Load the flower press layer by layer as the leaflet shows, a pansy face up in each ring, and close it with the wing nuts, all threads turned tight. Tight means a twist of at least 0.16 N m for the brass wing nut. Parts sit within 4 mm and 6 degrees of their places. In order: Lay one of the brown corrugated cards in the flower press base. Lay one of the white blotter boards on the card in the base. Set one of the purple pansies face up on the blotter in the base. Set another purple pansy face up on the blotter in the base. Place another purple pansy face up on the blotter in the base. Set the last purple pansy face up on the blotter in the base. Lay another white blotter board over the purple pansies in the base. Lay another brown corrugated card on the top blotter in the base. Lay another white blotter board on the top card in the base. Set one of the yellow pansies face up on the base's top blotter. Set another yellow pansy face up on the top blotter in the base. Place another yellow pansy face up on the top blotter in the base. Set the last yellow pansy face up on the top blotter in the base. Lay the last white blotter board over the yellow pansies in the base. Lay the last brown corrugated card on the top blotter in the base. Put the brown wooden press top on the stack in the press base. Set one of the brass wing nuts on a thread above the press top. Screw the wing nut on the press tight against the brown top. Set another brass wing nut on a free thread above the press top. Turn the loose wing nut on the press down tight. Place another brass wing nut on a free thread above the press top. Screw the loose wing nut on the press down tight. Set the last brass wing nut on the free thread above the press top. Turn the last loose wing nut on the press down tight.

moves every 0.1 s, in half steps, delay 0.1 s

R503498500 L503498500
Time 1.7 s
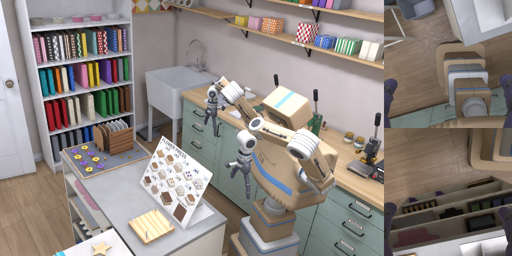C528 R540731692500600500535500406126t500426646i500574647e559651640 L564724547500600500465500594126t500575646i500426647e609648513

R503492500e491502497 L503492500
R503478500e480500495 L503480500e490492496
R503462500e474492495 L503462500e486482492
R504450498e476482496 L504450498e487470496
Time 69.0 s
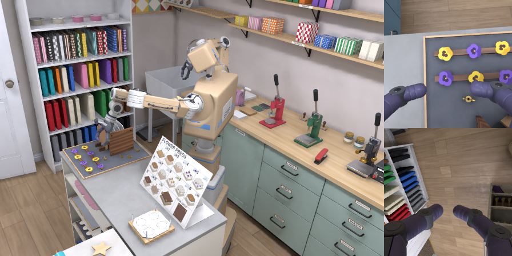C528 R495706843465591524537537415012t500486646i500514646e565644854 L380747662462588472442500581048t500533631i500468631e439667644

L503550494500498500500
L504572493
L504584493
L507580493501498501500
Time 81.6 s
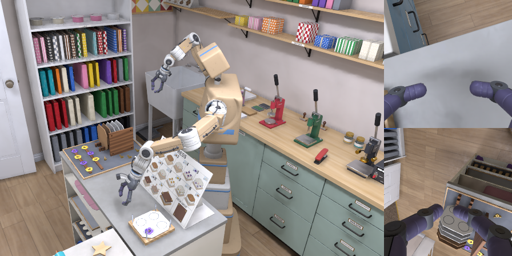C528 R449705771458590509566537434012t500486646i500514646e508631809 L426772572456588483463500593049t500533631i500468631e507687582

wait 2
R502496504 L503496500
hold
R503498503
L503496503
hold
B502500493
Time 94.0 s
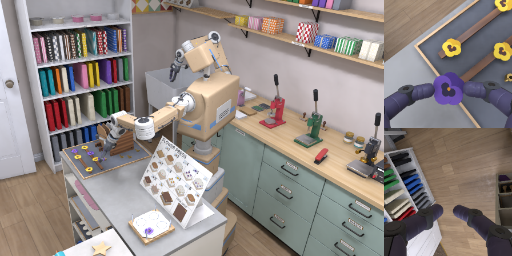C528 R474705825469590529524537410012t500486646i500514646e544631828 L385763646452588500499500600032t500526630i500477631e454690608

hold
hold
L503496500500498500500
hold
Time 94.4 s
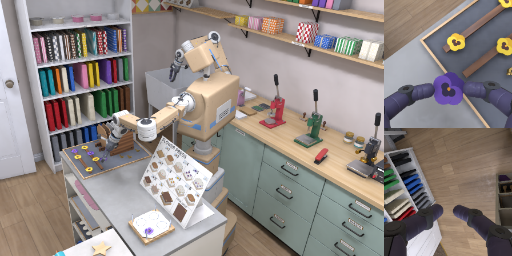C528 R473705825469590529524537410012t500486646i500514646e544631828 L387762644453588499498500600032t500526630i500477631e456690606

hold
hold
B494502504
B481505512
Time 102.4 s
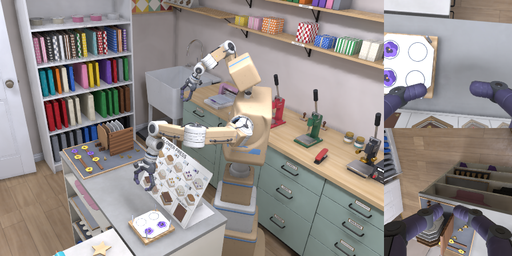C528 R497705740461590516553537424012t500486646i500514646e563631766 L451748570475594476429500571048t500533631i500468631e512669558

hold
L500496503
hold
hold
B501499500
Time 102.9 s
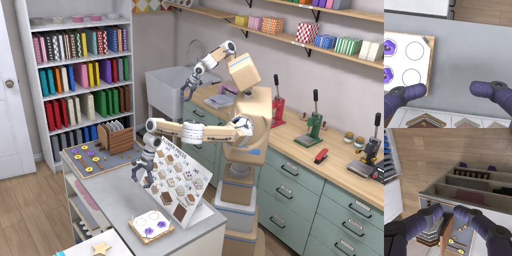C528 R497705740461590516553537424012t500486646i500514646e563631766 L450747571476594476427500569048t500533631i500468631e510667562

B504498499
B508495498
B512492497
B517489496
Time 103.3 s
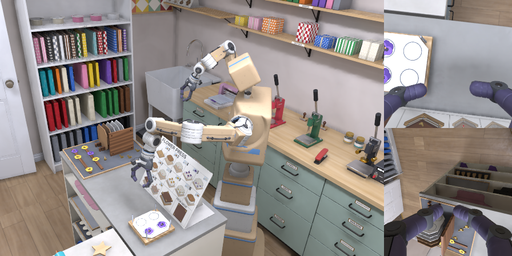C528 R496705741461590517553537424012t500486646i500514646e562631768 L448747572476594476428499569048t500533631i500468631e508667563

B521486495
B525483495
L504496501 B529480494
B532478492
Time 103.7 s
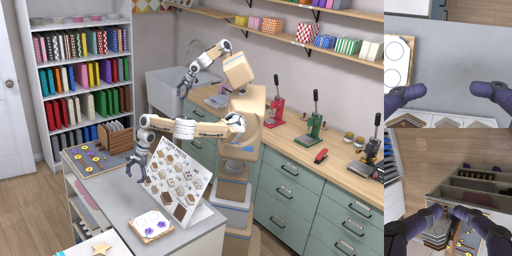C528 R490705750461590517552537423012t500486646i500514646e556631776 L440747582476594476429500570048t500533631i500468631e499667572

B534477492
B538475491
B541473490
B542471490
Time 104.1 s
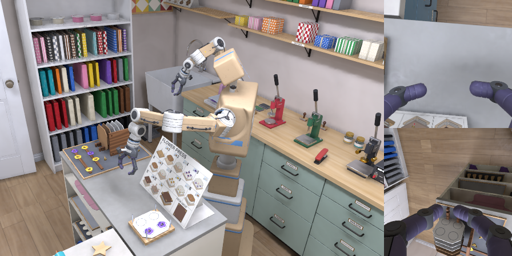C528 R480705765461590518550537422012t500486646i500514646e547631789 L426747598475594477430499572048t500533631i500468631e485667587

B544470490
B545470490
B545469489
B546468489
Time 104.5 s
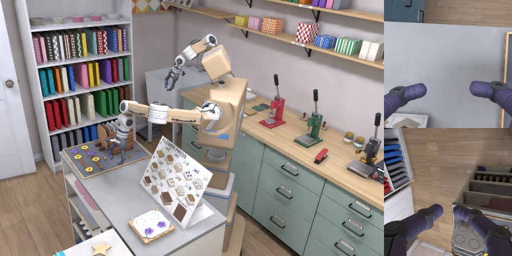C528 R468705785462590519548537420012t500486646i500514646e535631806 L409747620475594477433500574048t500533631i500468631e468667606

B547468489
B546469489
B545469490
B544470490
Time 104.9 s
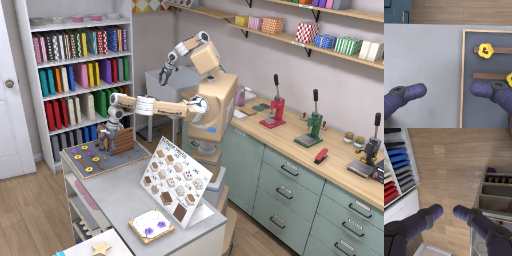C528 R454705809463590520545537418012t500486646i500514646e521631830 L389747645474594478435500576048t500533631i500468631e446667632

B542472490
B539474491
B538475491
B535476492
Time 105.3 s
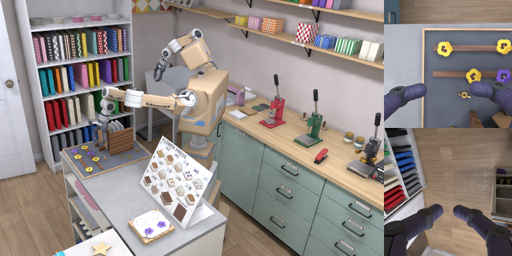C528 R445705825463590521543537417012t500486646i500514646e513631843 L376747664473594479437500578048t500533631i500468631e434667646

B532478493
B528481493
B525484494
B521486495
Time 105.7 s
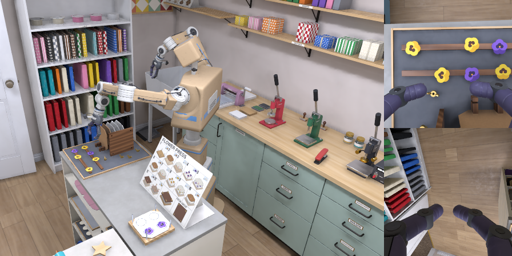C528 R437705841464590522541537416012t500486646i500514646e506631856 L364747681473594480439500579048t500533631i500468631e422667662

B517489496
B512492497
B507495499
hold
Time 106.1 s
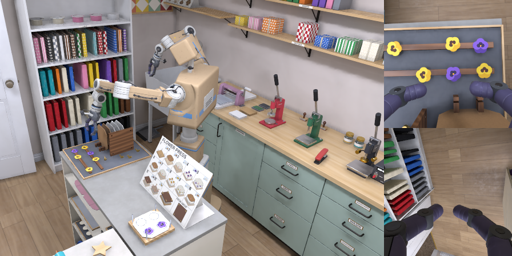C528 R433705849464591522540537416012t500486646i500514646e502631864 L358747690473594480440500580048t500533631i500468631e416667670

hold
hold
L501510501
L502526504
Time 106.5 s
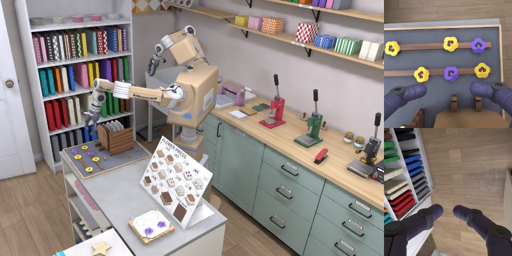C528 R433705849464590523540537416012t500486646i500514646e502631865 L358747690473594480440499580048t500533631i500468631e416667671

L503552506
L503572506
L503584506
L503582506499502501500
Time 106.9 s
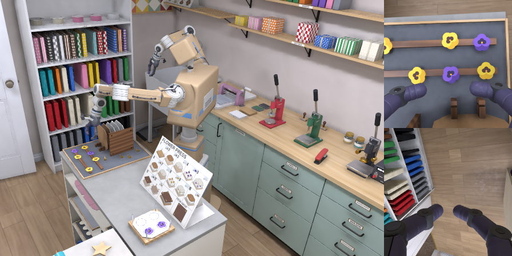C528 R433705850464590523540537416012t500486646i500514646e501631865 L358758691473594480440500580048t500533631i500468631e414672672

L503562506
L503536503e494534503
L503514503e499522499
Le500508500
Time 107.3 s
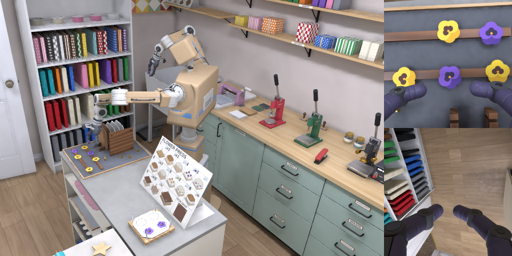C528 R433705849464590523540537416012t500486646i500514646e501630865 L358771692473594479441501580048t500533631i500468631e411680674

hold
hold
L503500500
L501508499
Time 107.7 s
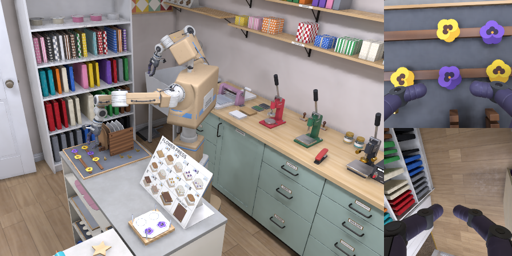C528 R433705849464590523540537416012t500486646i500514646e502631865 L358772692472594479441500580048t500533631i500468631e412681674

L499518499
L497526500
L496532499
L497534497
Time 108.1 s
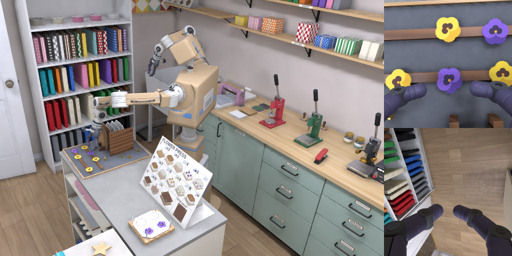C528 R433705849464590523540537416012t500486646i500514646e502631865 L357776692473594479441500580048t500533631i500468631e411684675

L497530497501500501500
L499520499
L501510499
hold
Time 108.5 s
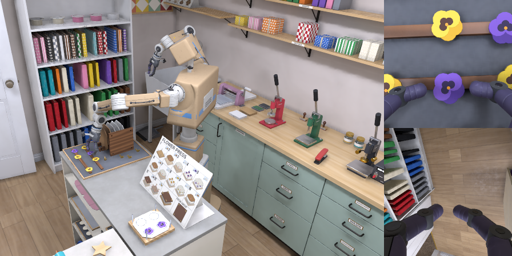C528 R433705849464590523540537416012t500486646i500514646e502631865 L356783691473594480440500580048t500533631i500468631e410688676

L504498501
hold
hold
Lt500495499i500505499
hold
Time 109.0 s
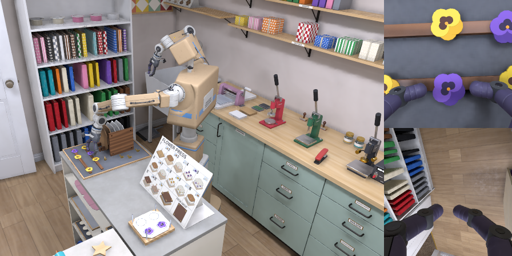C528 R433705849464590523540537416012t500486646i500514646e502631865 L356784691472594480441500580047t500532630i500468631e410688676

hold
Lt500494500i500505500
Li500505500
Li500505500
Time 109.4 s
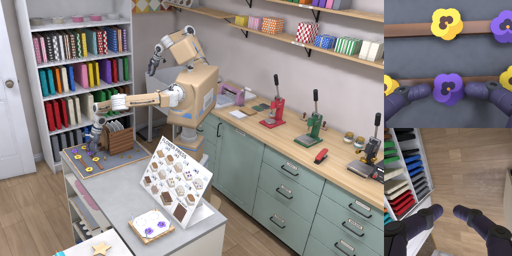C528 R433705849464590523540537416012t500486646i500514646e502631865 L356784691472594480441500580035t500526630i500474630e410688676

Lt500498500i500505500
Lt500502499i500502499
Lt500499499i500505498
Lt500498498i500506497
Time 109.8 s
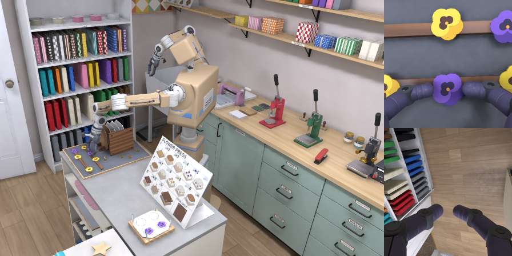C528 R433705849464590523540537416012t500486646i500514646e502631865 L356784691472594480441500580032t500525630i500476631e410688676

Li500505498
L501492501t500495498i500506498
L503488500t500495499
L504480490500502500500
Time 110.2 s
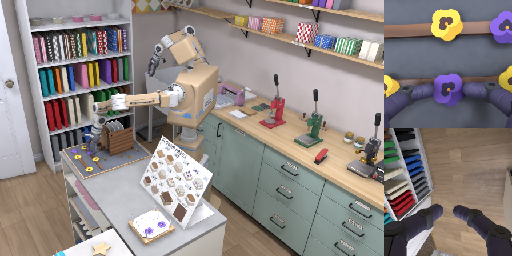C528 R433705849464590523540537416012t500486646i500514646e502631865 L355784691472594480441500580032t500525630i500477630e410688676

L507472473500506500500
L507462449501510499500
L510456426501514499500e532490431
L513454402500520500500e549486417
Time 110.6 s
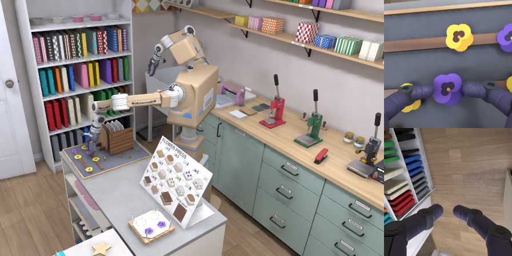C528 R433705849464590523540537416012t500486646i500514646e502631865 L356776681471594483446499584032t500525630i500476631e415684665

L515454387500522500500e558484417
L515452384500524500500e559496424
L515454387499522499500e558504437
L513460396497520500500
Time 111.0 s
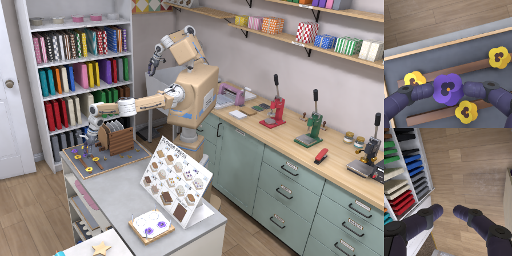C528 R433705849464590523540537416012t500486646i500514646e502631865 L358768659469594487460499591032t500525630i500476631e425683651

L512464412499518501500
L509472442499512501500
L508482466499508501500
L504490487
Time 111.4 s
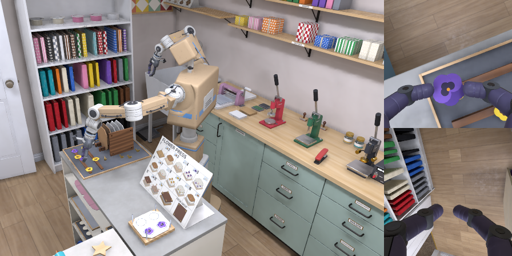C528 R433705849464590523540537416012t500486646i500514646e502631865 L360762643467594491470499595032t500525630i500476631e434684643

hold
L503496500
hold
hold
B494504505
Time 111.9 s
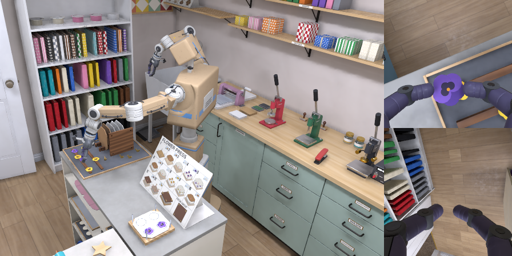C528 R433705849464590523540537416012t500486646i500514646e502631865 L360762642467594490471500596032t500525630i500476631e435684642

B484510514
B473517522
B463522530
B458525534
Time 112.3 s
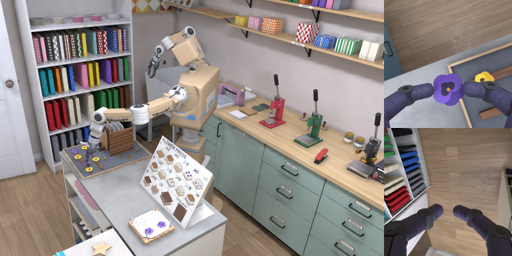C528 R435705835463590520545537419012t500486646i500514646e503631854 L375762623468594488465500594032t500525630i500476631e451684627

B457526535
B460524533
B466520528
B476515520
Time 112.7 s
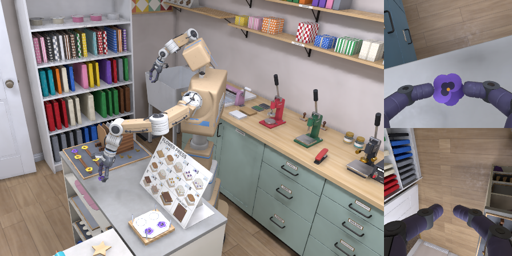C528 R440705814461590517552537423012t500486646i500514646e505631841 L399762597469594486457499590032t500525630i500476631e470684611

B488508510
B493506507
B489510511
L504498498 B480518518
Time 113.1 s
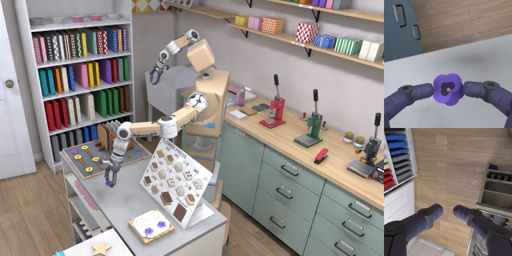C528 R441705807461591515554537424012t500486646i500514646e507631834 L407762589469594484454500589032t500525630i500476631e480684603

B472525525
B467530530
B464532533
B465531533
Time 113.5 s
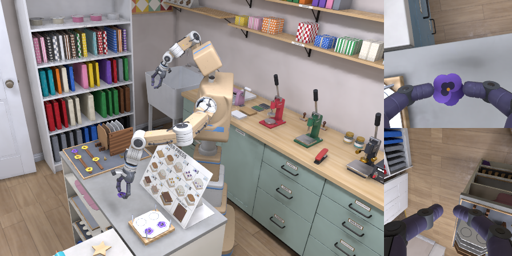C528 R447705785459590513560537429012t500486646i500514646e510631820 L430762565470594482447499585032t500525630i500476631e500684588

B470527529
B476521522
B484514514
hold
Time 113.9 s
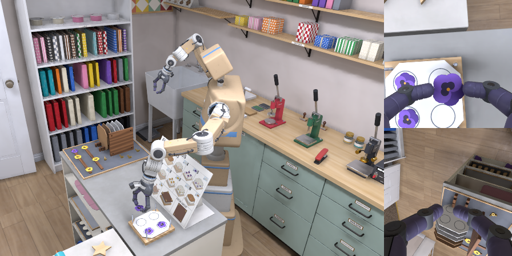C528 R453705766458590510565537434012t500486646i500514646e512631805 L452762546472594480441499581032t500525630i500476631e521684572

hold
hold
hold
hold
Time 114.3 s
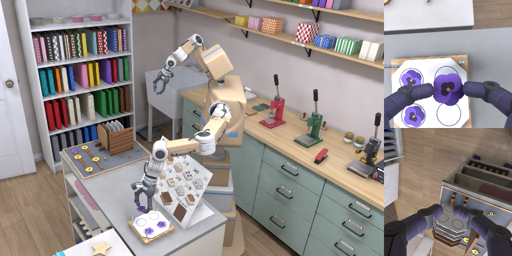C528 R452705766459591509566537434012t500486646i500514646e513631803 L453762545472594480441500581032t500525630i500476631e524684570

hold
hold
hold
hold
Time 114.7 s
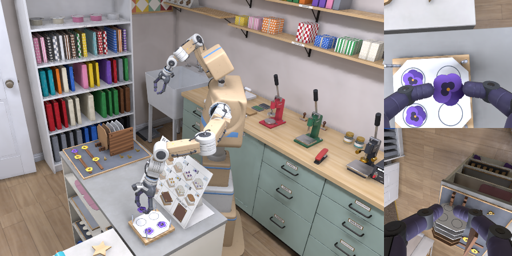C528 R453705765458590509566537434012t500486646i500514646e513631802 L454762545472594480441500581032t500525630i500476631e525684570

hold
L504496501
hold
hold
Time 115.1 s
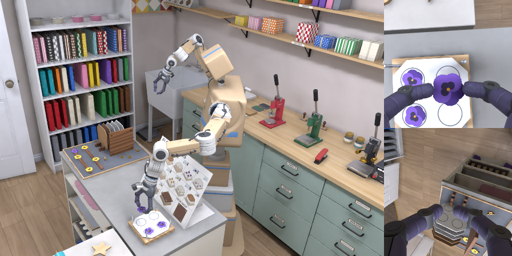C528 R453705765458590509566537434012t500486646i500514646e513631802 L454762545472594480441500581032t500525630i500476631e525684570

L501500501
L501504501
L503512503
L501520501
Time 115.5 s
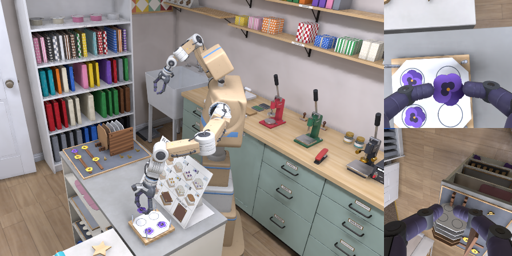C528 R453705765458590509566537434012t500486646i500514646e513631802 L454763545472594480441500581032t500525630i500476631e524684570

L501530501
L500534500
L501536501
L501536501
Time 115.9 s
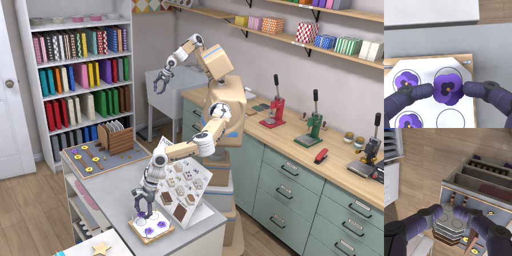C528 R453705765458590509566537434012t500486646i500514646e513631802 L453770544472594480441500581032t500525630i500476631e523686571

L500534500
L501530499
L503522500
L503516503
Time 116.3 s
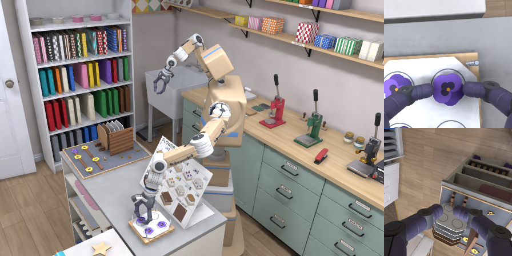C528 R453705765458590509566537434012t500486646i500514646e513631802 L453778544472594480441500581032t500525630i500476631e520688572

L503508503
L503502503
hold
hold
hold
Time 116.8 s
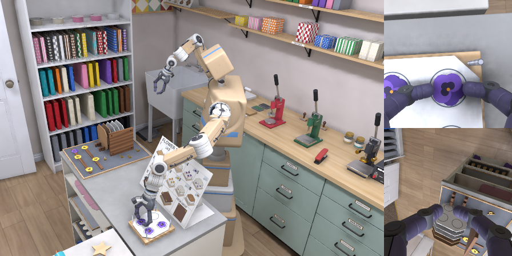C528 R453705765458590509566537434012t500486646i500514646e513631802 L453781544472594480441500581032t500525630i500476631e520689572

Lt500498499i500503499
Lt500499500i500501500
Lt500502500i500498500
Lt500505501i500495500
Lt500508501i500491501
hold
Lt500504500
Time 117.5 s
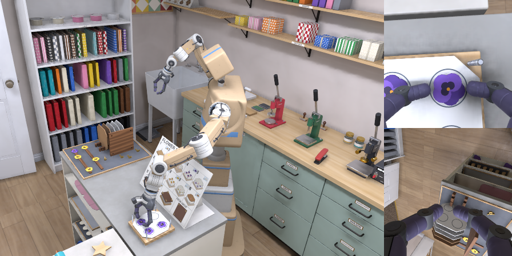C528 R453705765458590509566537434012t500486646i500514646e513631802 L453781544472594480441500581043t500531631i500471631e520689572

Li500498500
hold
L501494501
L499484504
L496470510499500501500
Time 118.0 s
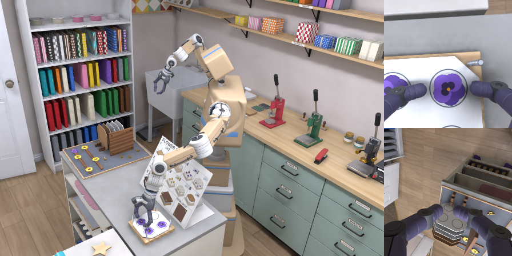C528 R453705765458590509566537434012t500486646i500514646e513631802 L453780544472594480441500581049t500533631i500468632e520689572

L485454522496502504500
L470436537495506509500
L459430549493508510500
L453432552492510511500
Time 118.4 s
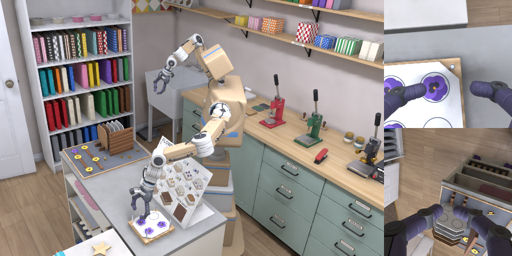C528 R453705765458590509565537434012t500486646i500514646e513631802 L446768551466591478444499583049t500533631i500468632e522686571

L460446545493508510500
L471462533495506509500
L486478520
L496488510499502501500
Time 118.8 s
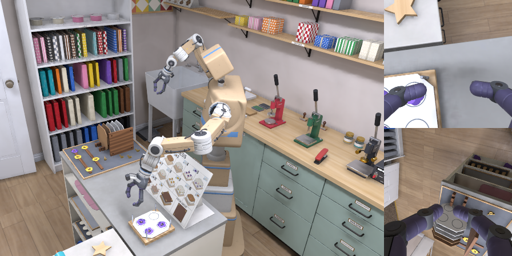C528 R453705765458590509566537434012t500486646i500514646e513631802 L440760557460588476447500585049t500533631i500468632e520684572

L500494503
hold
hold
L503496503 B501499496
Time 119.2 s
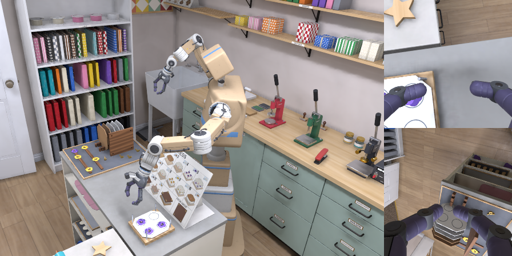C528 R453705765458590509566537434012t500486646i500514646e513631802 L439760558460588476448500585049t500533631i500468632e520684572

B505496484
B511491467
B517487451
R499500507 B521484440
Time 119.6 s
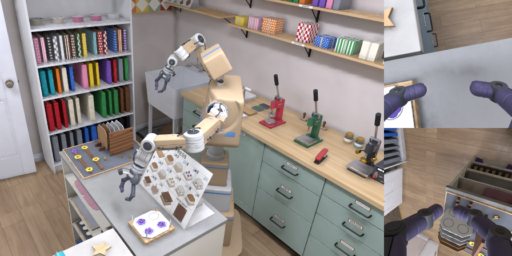C528 R455705777459590513559537429012t500486646i500514646e517631810 L423760572458588479456500590049t500533631i500468632e504683579

B523482434
B523481434
B521483438
B518486447
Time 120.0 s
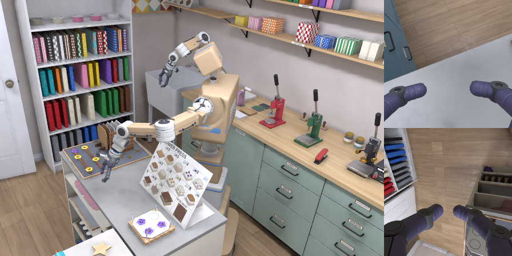C528 R460705804463590520545537419012t500486646i500514646e528631823 L390760608455588487473500596049t500533631i500468632e472684599

B513489461
B507494479
B505498488
B509501481
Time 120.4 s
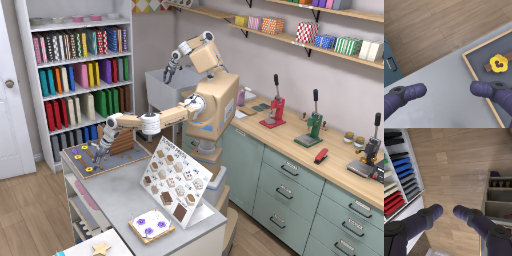C528 R464705814464591523539537415012t500486646i500514646e533631827 L380760624454588491480500598049t500533631i500468632e461684608

B517502466
B525502451
B530502441
B533502434
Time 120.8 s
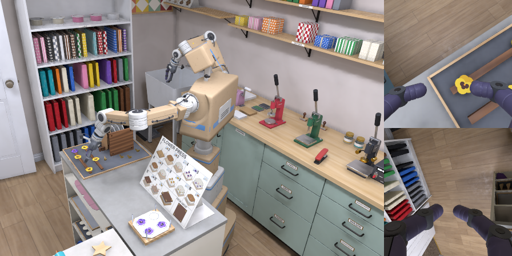C528 R467705824467590527529537412012t500486646i500514646e536631830 L361760645453588496492500600049t500533631i500468632e443684620

B533502433
B529502440
B525502449
B518502465
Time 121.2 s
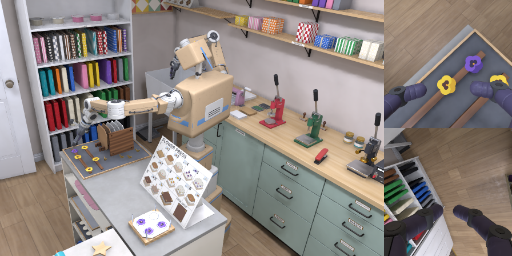C528 R474705841473590533512537408012t500486646i500514646e544631834 L337760685453588505510500599049t500533631i500468632e413684644

B509501482
hold
hold
hold
